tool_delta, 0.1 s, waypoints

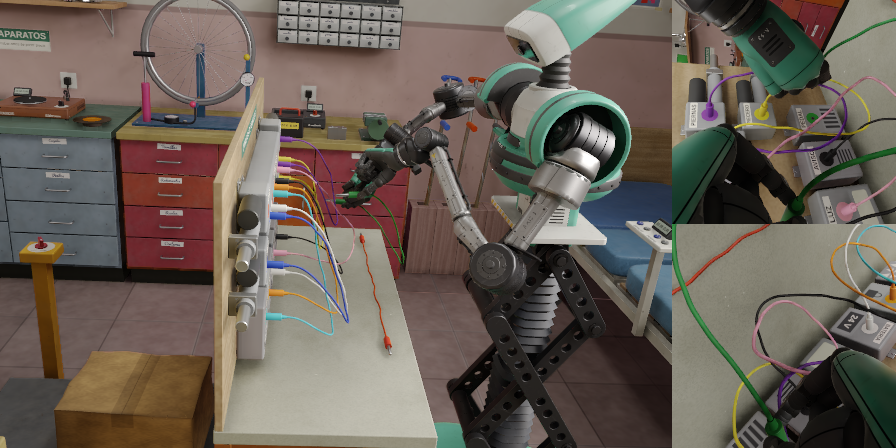R 63 585 1684, -64 64 44, -13 47 -87, 2, tips 16 36 124, 15 60 126, 7 45 63, -10 43 56, -22 42 51. L 87 494 1490, -65 74 -17, 29 3 -96, 4, tips 16 -33 124, 16 -57 126, 7 -45 64, -10 -43 57, -22 -42 51. Base. Camera 1590, 2 36 93, 100 -6 0

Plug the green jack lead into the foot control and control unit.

R482508530493498489498t501509497i502490497m500500501r500499501l501500501 L464468501508501510496t501484494i503516494m500500500r500500500l500500501 B501500500
